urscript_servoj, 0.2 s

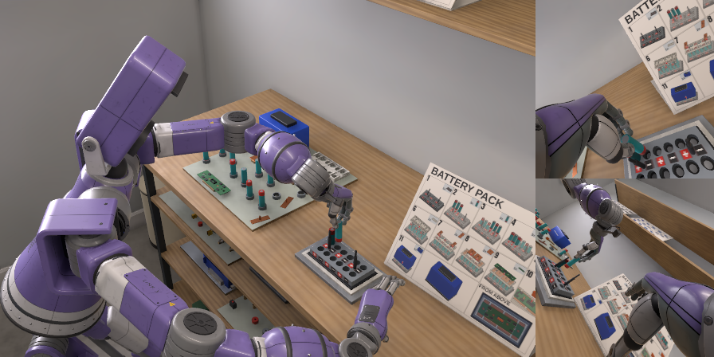R joints 111 54 -108 63 17 47 51, 657 -246 151, 56 48 -68, 21 71 68, 96, tips 15 -12 123, 21 106 124, 4 106 125, -13 107 122. L joints 111 18 -87 81 49 -101 102, 614 87 129, 0 1 -100, -72 -70 -1, 10, tips 15 -33 124, 24 -59 125, 6 -58 126, -10 -43 55. Torso joints 437. Base. Camera 367 -1087 1105, 4 82 -57, 100 -8 -3
servoj([1.9326, 0.9492, -1.8907, 1.1076, 0.2996, 0.8165, 0.8927]) # right
rq_move(0) # right
set_thumb([0.015, -0.012, 0.123]) # right
set_index([0.021, 0.106, 0.124]) # right
set_middle([0.004, 0.106, 0.125]) # right
set_ring([-0.013, 0.107, 0.122]) # right
servoj([1.9376, 0.3225, -1.5157, 1.4053, 0.8636, -1.7623, 1.7826]) # left
rq_move(228) # left
set_thumb([0.015, -0.033, 0.124]) # left
set_index([0.024, -0.059, 0.125]) # left
set_middle([0.006, -0.058, 0.126]) # left
set_ring([-0.010, -0.043, 0.055]) # left
set_torso([0.437])
set_base([0.000, 0.000, 0.0000])

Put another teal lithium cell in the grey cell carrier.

servoj([1.9315, 0.9490, -1.8903, 1.1064, 0.3002, 0.8180, 0.8921]) # right
servoj([1.9123, 0.3247, -1.5225, 1.4073, 0.8412, -1.7427, 1.7960]) # left
rq_move(255) # left
set_thumb([0.015, -0.046, 0.120]) # left
set_index([0.023, -0.053, 0.123]) # left
set_middle([0.006, -0.051, 0.123]) # left
set_ring([-0.010, -0.042, 0.056]) # left
